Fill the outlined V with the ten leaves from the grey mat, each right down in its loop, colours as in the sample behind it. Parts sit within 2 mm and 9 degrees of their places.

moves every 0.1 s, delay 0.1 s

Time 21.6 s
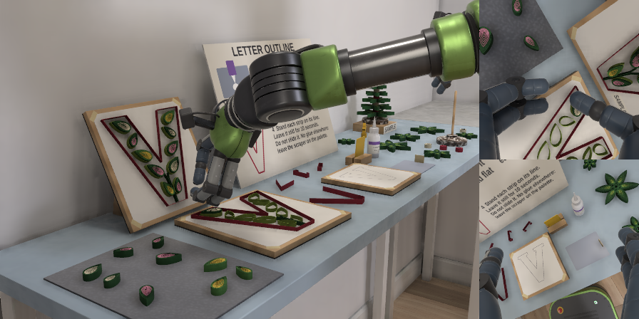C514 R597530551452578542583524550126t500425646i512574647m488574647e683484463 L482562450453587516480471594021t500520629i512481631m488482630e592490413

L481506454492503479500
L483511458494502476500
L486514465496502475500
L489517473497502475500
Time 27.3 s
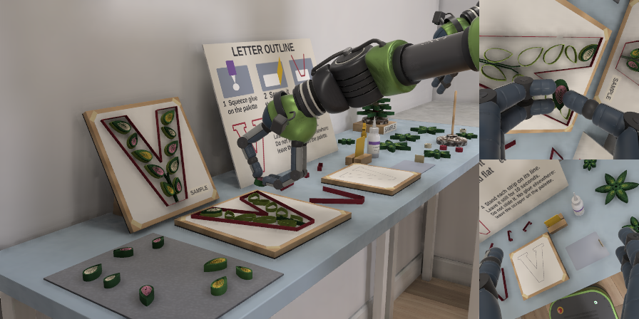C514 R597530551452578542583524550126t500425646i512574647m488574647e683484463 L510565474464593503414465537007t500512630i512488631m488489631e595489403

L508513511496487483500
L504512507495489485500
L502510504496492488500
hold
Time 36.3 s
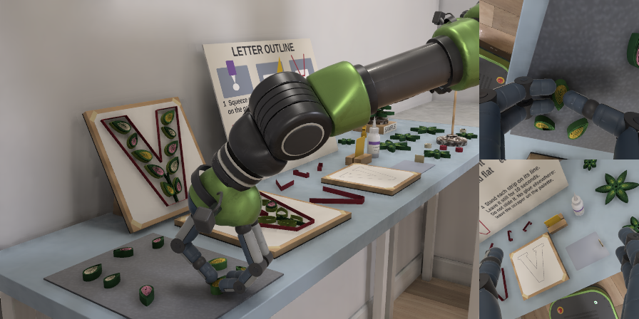C514 R597530551452578542583524550126t500425646i512574647m488574647e683484463 L493578408492600503407492536007t500513630i512488631m488488631e593490415

L504476514502501514500
L506476521503501515500
L507478529503501516500
L508480536504501516500
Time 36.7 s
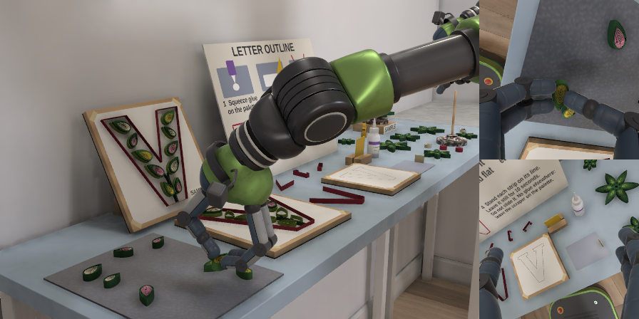C514 R597530551452578542583524550126t500425646i512574647m488574647e683484463 L494570413477597506410477537007t500513630i512488631m488488631e604488416

L509483542504501515500
L510485547505500515500
L510487553505499514500
L510489555505498513500
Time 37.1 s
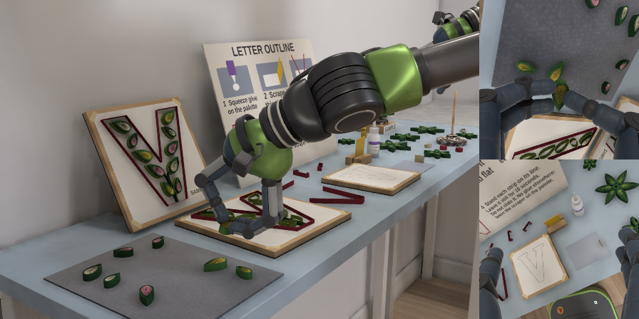C514 R597530551452578542583524550126t500425646i512574647m488574647e683484463 L496564428460591510416459536007t500513630i512488631m488488631e614486412

L507491544504498510500
L505495530503498506500
L504498518502498502500
L504500515501498500500
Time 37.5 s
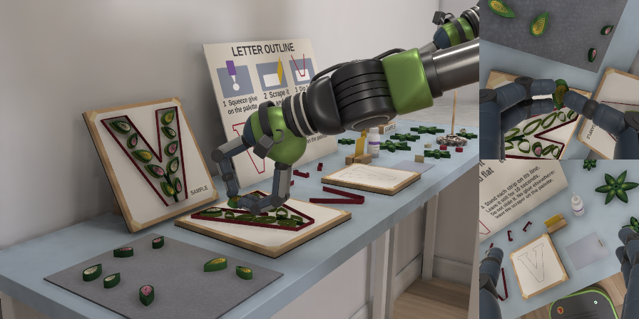C514 R597530551452578542583524550126t500425646i512574647m488574647e683484463 L499562442450586512420449532007t500513630i512488631m488488631e614485404

L504499514501498499500
L503498514501497499500
L502497513
L502498513501497500500
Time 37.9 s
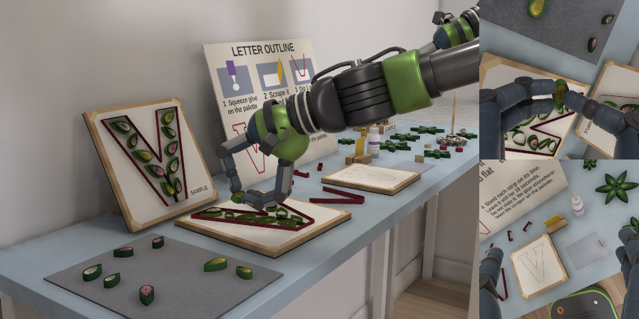C514 R597530551452578542583524550126t500425646i512574647m488574647e683484463 L500561446450586512419449529007t500513630i512488631m488488631e612486401

L502498513
L503499516501497501500
L504499530501495498500
L506499547500494495500
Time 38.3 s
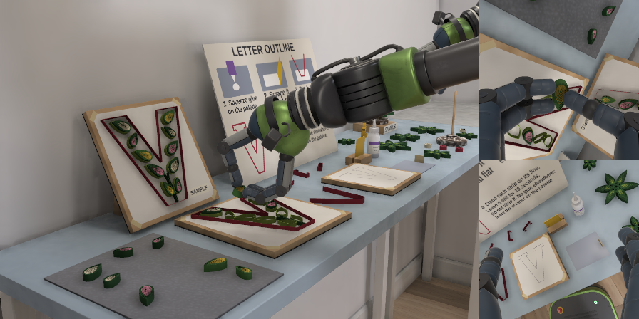C514 R597530551452578542583524550126t500425646i512574647m488574647e683484463 L500561451449585511418448526007t500513630i512488631m488488631e608486399

L508501560499494491500
L510504562497495489500
L510507559496496487500
L509508554495497487500
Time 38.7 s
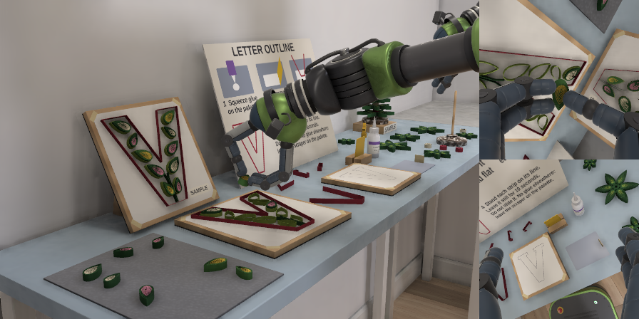C514 R597530550452578542583524550126t500425646i512574647m488574647e683484463 L503562471457590506412456520007t500513630i512488631m488488631e594489404

L507510546495498486500
L506511538495499486500
L504512528494500485500
L503512521494500485500
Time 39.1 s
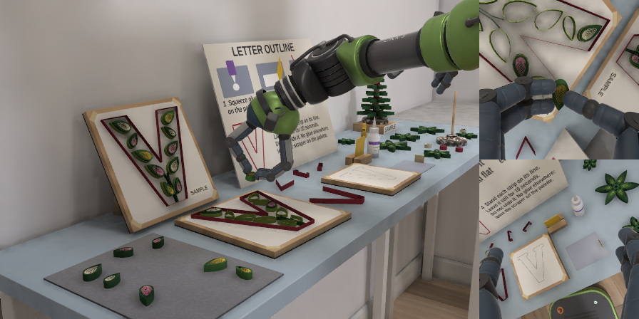C514 R597530551453578542583524550126t500425646i512574647m488574647e683484463 L506566486472596499406472520007t500513630i512488631m488488631e584490417

L501512513495500487500
L500511507496500489500
hold
hold
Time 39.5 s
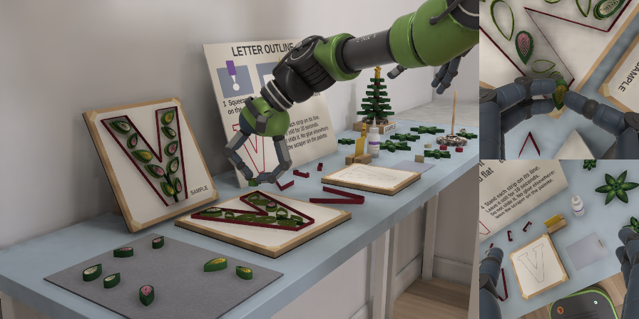C514 R597530551452578541583524550126t500425646i512574647m488574647e683484463 L506570491486599493403488522007t500513630i512488631m488488631e578489425

L501500499
hold
hold
L501505498499500500500
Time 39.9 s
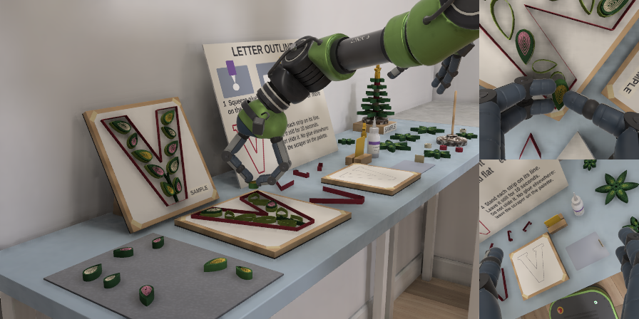C514 R597530551452578542583524550126t500425646i512574647m488574647e683484463 L506570491488599493403489522007t500513630i512488631m488488631e578489425

L501510497499499500500
L501512497
L501509499
L501505501
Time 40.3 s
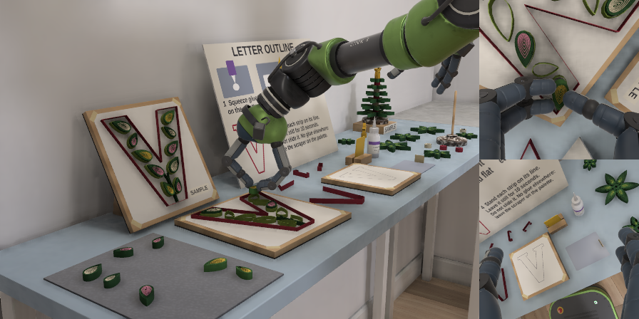C514 R597530551452578541583524550126t500425646i512574647m488574647e683484463 L506574490488599492403490521007t500513630i512488631m488488631e577489426

L501503502501500500500
L501503500504500500500
L501503498507500499500
L501502497507500499500
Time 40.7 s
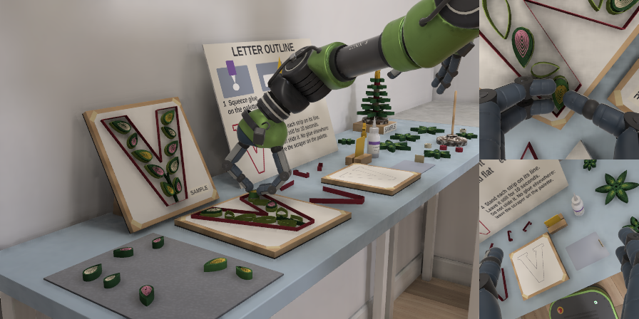C514 R597530551452578541583524550126t500425646i512574647m488574647e683484463 L507575491488599494403489521007t500513630i512488631m488489631e578489425

Lt500496498i500502500
hold
hold
L500501499503500500500
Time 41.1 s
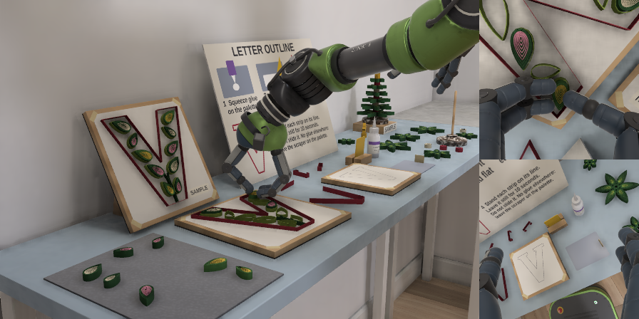C514 R597530551452578542583524550126t500425646i512574647m488574647e683484463 L507576491489599499403489520007t500513630i512488632m488489631e578489424

L500502499505500499500t500497498
Lt500499500i500501500m500501500
L500499499t500501500i500499500m500499500
L501497499501500500500t500503500i500498500m500498500
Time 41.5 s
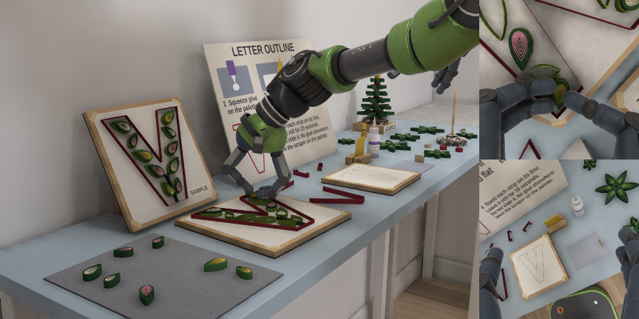C514 R597530551452578541583524550126t500425646i512574647m488574647e683484463 L506576490490599503403489520007t500513630i512488632m488489631e579489423

L500495499501500501500t500504500i500496500m500496500
L500489498503500505500t500503500i500496499
L499483496504500509500t500503500i500496499m500497500
L498479493506500512500i500498499
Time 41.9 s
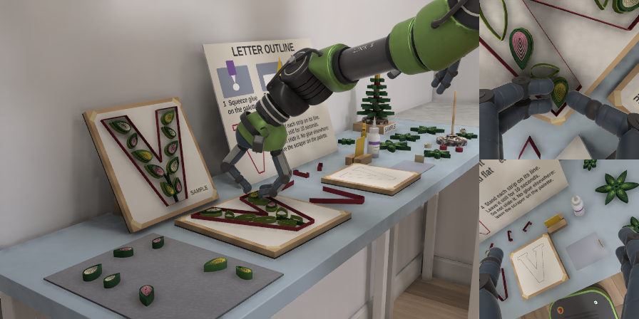C514 R596530551453578541583524550126t500425646i512574647m488574647e683484463 L506574490487599505403486519014t500516630i512485632m488485631e581490420

L495479490506500513500
L492481486506500513500
L489483483506501513500
L487485480506502513500
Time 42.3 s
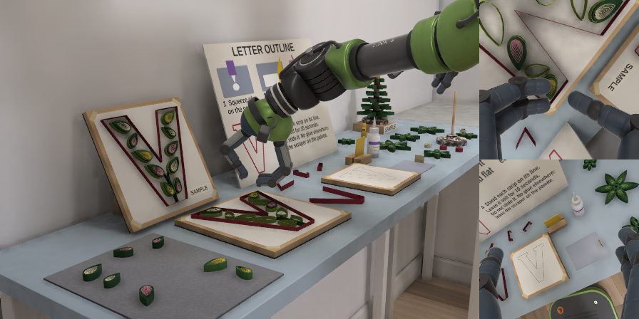C514 R597530551452578542583524550126t500425646i512574647m488574647e683484463 L504567487472595512406471518017t500518630i512483631m488484631e587490413

L485487478506502513500
L483488475506503512500
L481489473506504512500
L480491471505506511500
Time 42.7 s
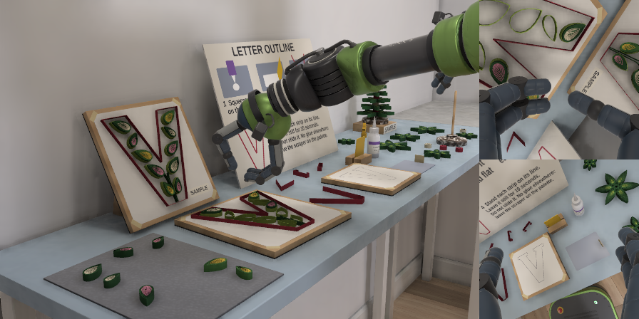C514 R597530551452578541583524550126t500425646i512574647m488574647e683484463 L498562480459589520412456518017t500518630i512483631m488484631e593490407

L479493470504508509500
L478495468502510507500
L476496469500511505500
L480497475499510503500
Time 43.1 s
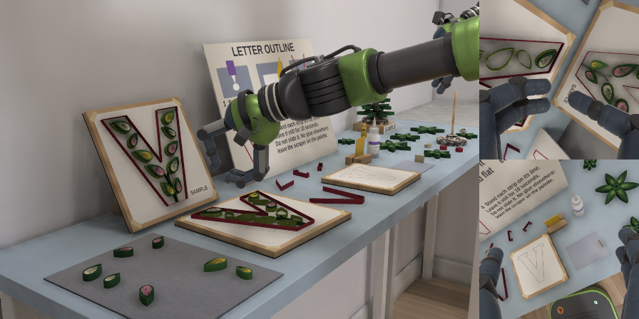C514 R597530551452578542583524550126t500425646i512574647m488574647e683484463 L490560470453584528419446524017t500518630i512483631m488484631e597489407

L486498482498507500500
L491499487498504499500
L493500489497503498500
L493500490497502497500
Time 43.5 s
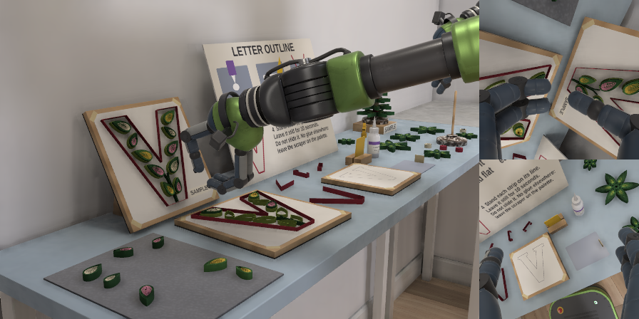C514 R597530551452578542583524550126t500425646i512574647m488574647e683484463 L485560463455584530422446532017t500518630i512483631m488484631e597489409

L493500489497502497500
L490500487497503497500
L484502480496504495500
L479504475494504493500
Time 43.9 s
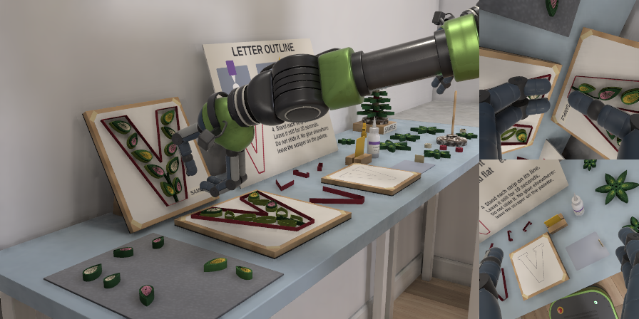C514 R597530551452578542583524550126t500425646i512574647m488574647e683484463 L482560460459586529421450536017t500518630i512483631m488484631e594490411

L477506472492503491500
L479509474491501490500
L481510476491500489500
L484511479491499488500
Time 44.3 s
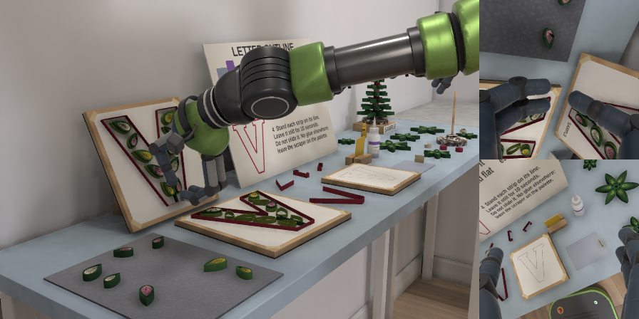C514 R597530551452578542583524550126t500425646i512574647m488574647e683484463 L475563451469592522418462543017t500518630i512483631m488484631e585490414

L486511483491499488500
L489512486491499489500
L491513490491498489500
L494512494492498489500
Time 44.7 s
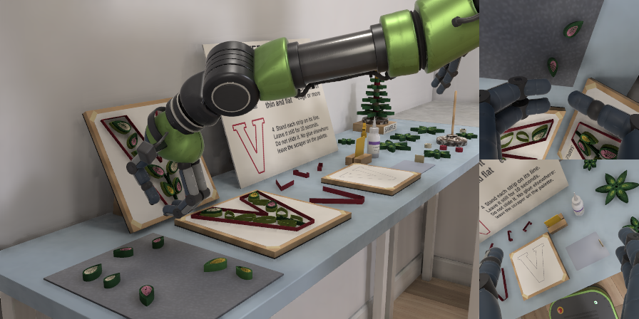C514 R596530551452578542583524550126t500425646i512574647m488574647e683484463 L470567445482598512413478545017t500518630i512483631m488484631e575489416

L497511497493498490500
L499508498495498493500
L500505499
L500501500498500499500
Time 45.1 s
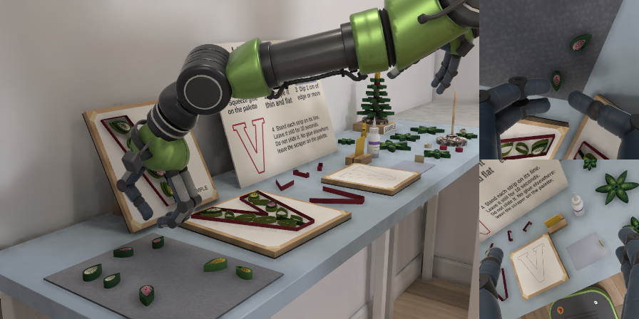C514 R596530551453578542583524550126t500425646i512574647m488574647e683484463 L469571443493600504411491544017t500518630i512483631m488484631e568488417

hold
hold
hold
hold
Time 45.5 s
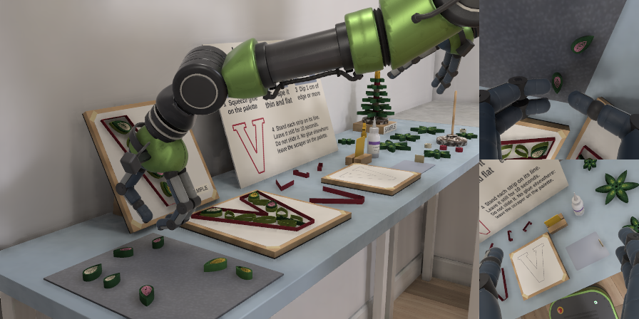C514 R596530551453578542583524550126t500425646i512574647m488574647e683484463 L469572443493600503411492545017t500518630i512483631m488484631e568488417

hold
L501498500
hold
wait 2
L502508499
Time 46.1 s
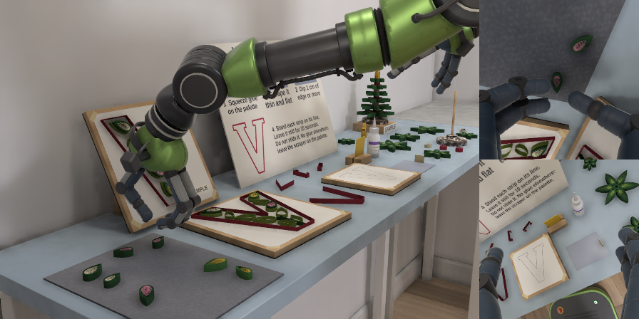C514 R597530551452578542583524550126t500425646i512574647m488574647e683484463 L469571443493600503411492545017t500518630i512483631m488484631e568488417

L502515499500499500500
L502518499
L501515499
L501510500
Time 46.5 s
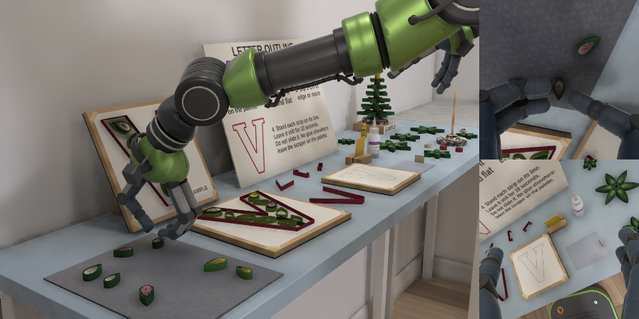C514 R596530551453578541583524550126t500425646i512574647m488574647e683484463 L469577443493600503410493544017t500518630i512483631m488484631e566488418

L501505500
hold
hold
hold
Lt500495500i500505500m500506500
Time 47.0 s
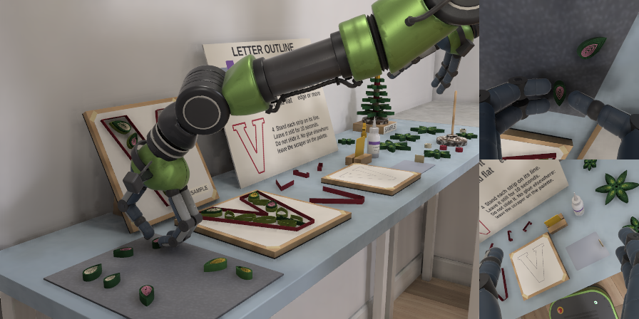C514 R597530551452578542583524550126t500425646i512574647m488574647e683484463 L469578443493600503410492544017t500518630i512483631m488484631e565488418

L501500499
Lt500495500i500505500
Lt500495500i500506500m500506500
Lt500495500i500505500m500506500
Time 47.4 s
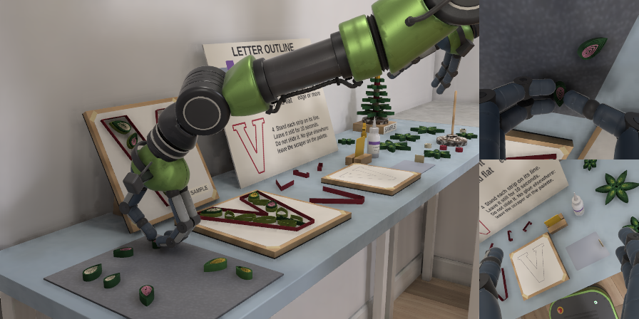C514 R596530551453578542583524550126t500425646i512574647m488574647e683484463 L469579443493600503410492544005t500512630i512489631m488490631e565488418

Lt500495500i500506500m500506500
L501500500t500497500i500500499m500500499
Lt500497498i500503498m500503498
Lt500497497i500503497m500503497
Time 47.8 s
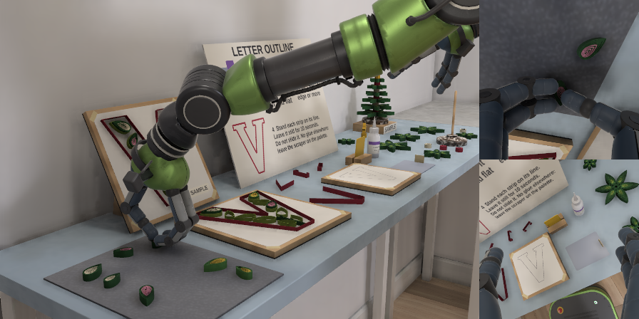C514 R597530551452578542583524550126t500425646i512574647m488574647e683484463 L469578443493600503410492544003t500510631i512490632m488491632e565488418

hold
hold
hold
L501498500
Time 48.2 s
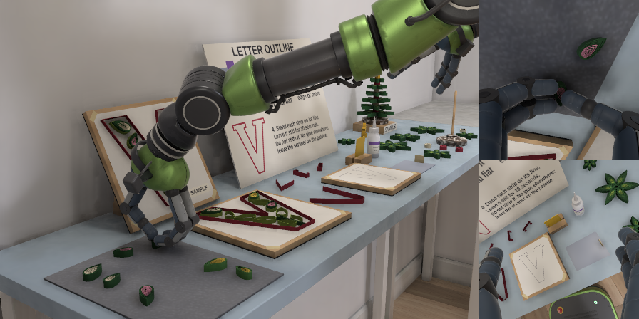C514 R596530551452578542583524550126t500425646i512574647m488574647e683484463 L469578443493600503410492544003t500511630i512490631m488491631e565488418

L501494500501500501500
L502487501503500505500
L503481501506500510500
L504477503508500514500
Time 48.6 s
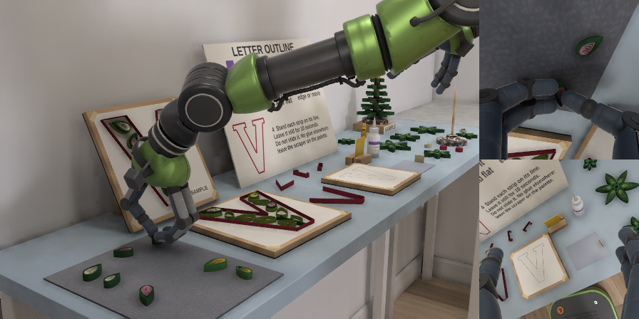C514 R596530551453578542583524550126t500425646i512574647m488574647e683484463 L469575444488599506411487543003t500511630i512490631m488491631e570489417

L504477505508500516500
L505479509508498517500
L505481511508497516500
L507484514508495515500
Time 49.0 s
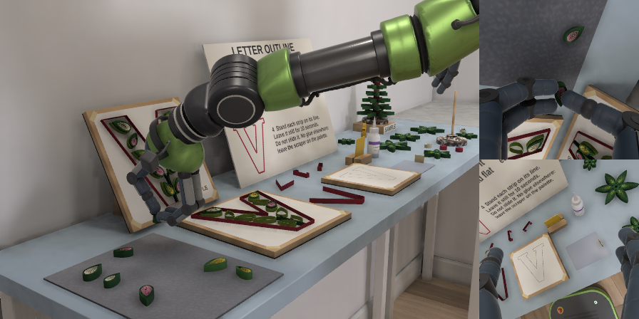C514 R597530551452578542583524550126t500425646i512574647m488574647e683484463 L470568447470594515415466540003t500511630i512490631m488491631e581490415

L508485515508494515500
L509488514506493513500
L509489514506492512500
L509490515505491510500
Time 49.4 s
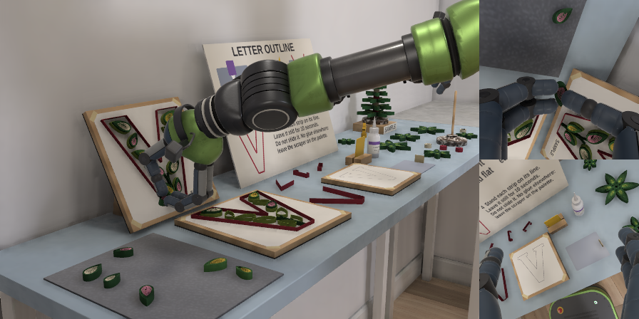C514 R597530551453578542583524550126t500425646i512574647m488574647e683484463 L472563452454587519419450530003t500511630i512490631m488491631e588490413

L513492517504488508500
L516493518503486506500
L520495518502483502500
L523498518500482498500
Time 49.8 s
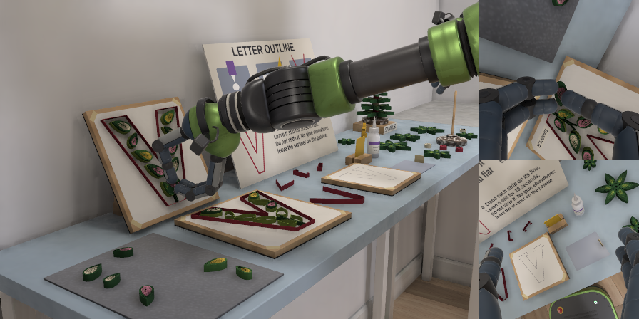C514 R597530551453578542583524550126t500425646i512574647m488574647e683484463 L476561457444582515420443515003t500511630i512490631m488491631e592490411

L523499517499484495500
L524501516498486491500
L525504514497488489500
L525505513496489487500
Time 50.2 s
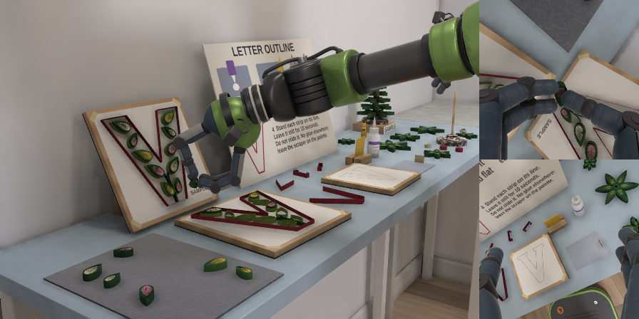C514 R597530551452578542583524550126t500425646i512574647m488574647e683484463 L484561463449586503414449501003t500511630i512490631m488492631e590490411

L524508511496491485500i500502500
L522509510496492484500
L518510508496494483500
L515511506496495483500
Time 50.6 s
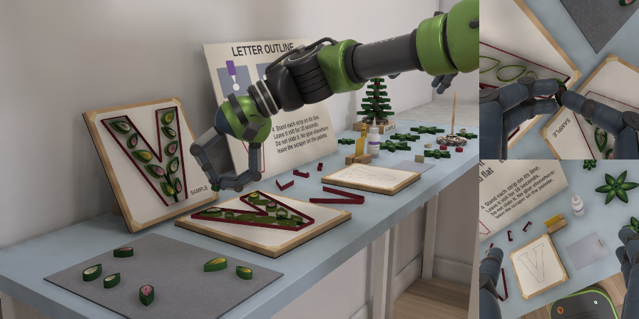C514 R597530551452578542583524550126t500425646i512574647m488574647e683484463 L492564466466594495406465494003t500511630i512490632m488491631e587490413

L510512505496496483500
L507512503496497483500
L504511502496498485500
L503509501497499488500
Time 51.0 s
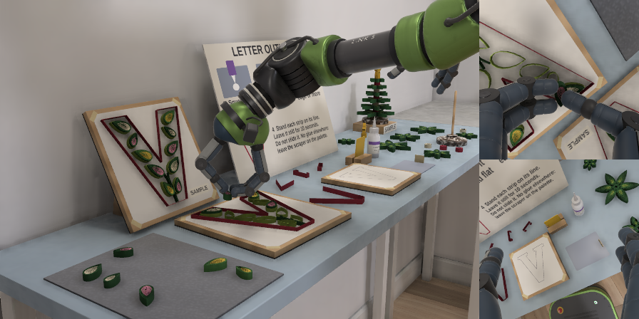C514 R597530551452578542583524550126t500425646i512574647m488574647e683484463 L495569468485598489402484492003t500511630i512490632m488491631e581490419

hold
hold
L501499499500500499500
L500499499
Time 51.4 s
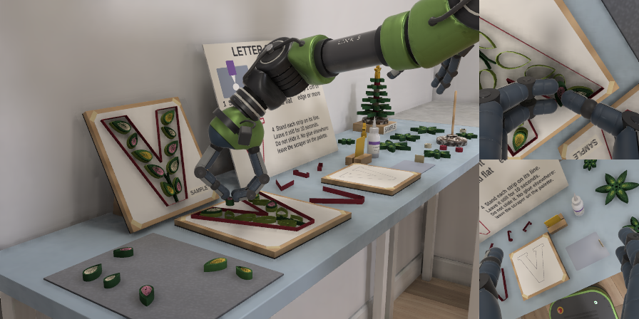C514 R597530551452578542583524550126t500425646i512574647m488574647e683484463 L496570468491599487401490492003t500511630i512490632m488491631e579490421

hold
hold
hold
L501505499497501502500
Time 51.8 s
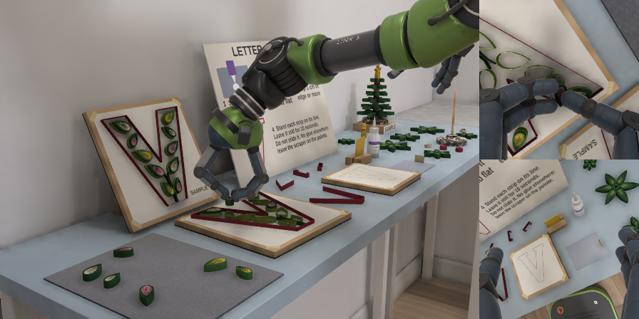C514 R597530551452578541583524550126t500425646i512574647m488574647e683484463 L496570468491599487401490492003t500511630i512490632m488491631e578489421

L502510499494503503500
L502511499494503503500t500496498i500503498m500502499
L501508500
L500505501
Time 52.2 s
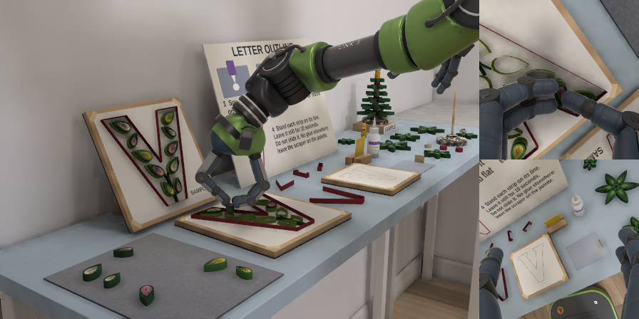C514 R597530551452578541583524550126t500425646i512574647m488574647e683484463 L496574468488598482401487495003t500511630i512490632m488491631e577489422

L500504502
L500503500504500501500
L501503498508500502500
L501502498508500501500
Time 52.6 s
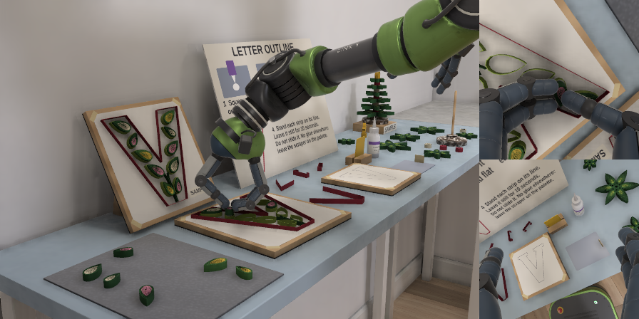C514 R597530551452578541583524550126t500425646i512574647m488574647e683484463 L496575468487598485401486495003t500511630i512490631m488491631e578489422

L501501498505500501500
hold
hold
L501499500
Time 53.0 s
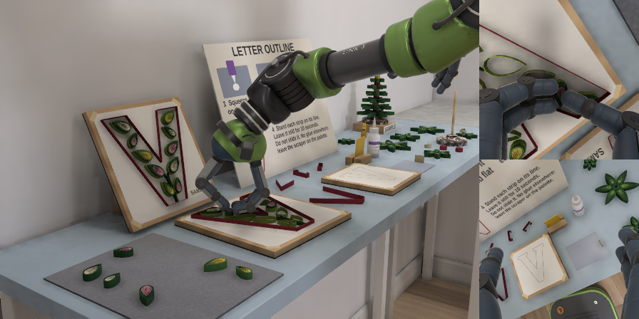C514 R597530551452578541583524550126t500425646i512574647m488574647e683484463 L496575468486599490401486494003t500511630i512490631m488491631e579490420

hold
L501500499503500500500
L501502498506500501500t500497499i500502499m500501500
L501501498t500499500i500501500
Lt500501500i500499500m500499500
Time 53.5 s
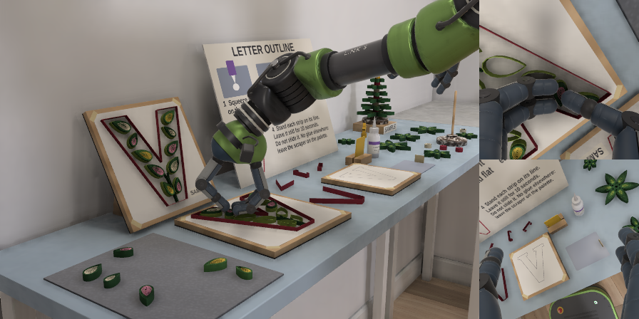C514 R597530551452578542583524550126t500425646i512574647m488574647e683484463 L496576467486599494401485493003t500511630i512490632m488491632e580490419

L501497500t500503500i500498500m500498500
L500495499501500501500t500504500i500496500m500496500
L500488497502501506500i500495500m500495500
L498481495503502511500i500497499m500496499
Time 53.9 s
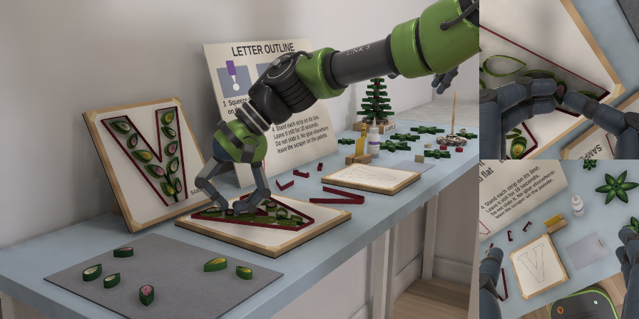C514 R596530551453578541583524550126t500425646i512574647m488574647e683484463 L495574467484599496402484493009t500514630i512487632m488488632e582490418

L495477490503502515500t500505499i500494499m500493499
L491476486504503516500
L487479481504504517500m500496500
L483482478504505516500t500502500
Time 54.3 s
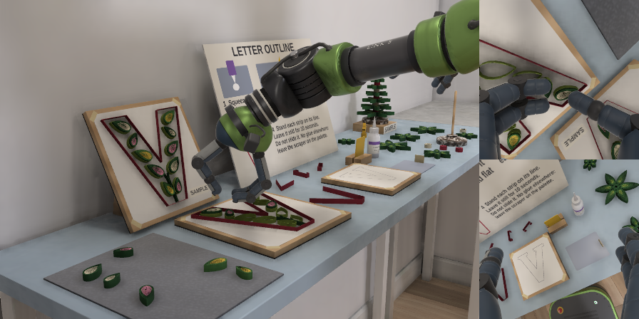C514 R597530551452578542583524550126t500425646i512574647m488574647e683484463 L492567463466594500406467496020t500519629i512482631m488482631e589490411

L478484474503506516500
L475486470503507515500
L472488467502509513500
L472491465501510511500
